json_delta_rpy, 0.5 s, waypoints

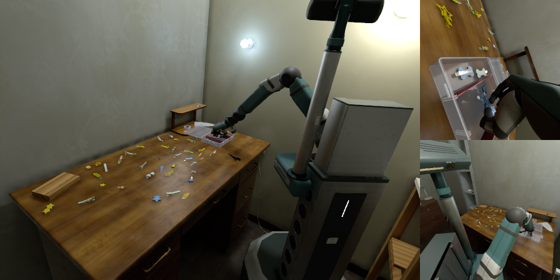R 524 427 763, 36 -11 -93, 36 93 4, 4, tips 17 32 106, 18 58 107, 7 44 67. Base. Camera -823 637 1342, 91 -10 -41, -8 -99 8

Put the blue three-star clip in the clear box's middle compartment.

{"arm": {"position": {"x": -0.1, "y": 0.1, "z": 0.1}, "grip": 0.13, "thumb": {"thumb_x": -0.6, "thumb_y": -7.6, "thumb_z": 0.4}, "index": {"index_x": -1.1, "index_y": 8.3, "index_z": -0.6}, "middle": {"middle_x": 0.0, "middle_y": 0.0, "middle_z": 0.3}}}
